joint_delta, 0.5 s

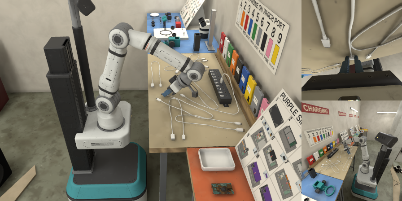R joints 19 11 105 9 104 13, 372 -72 16, -56 35 -75, -54 -84 1, 15. Torso joints 208. Base. Camera 281 -1175 772, 1 81 -59, 100 -2 -1

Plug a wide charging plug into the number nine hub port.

R500493484501522504485 B500500500
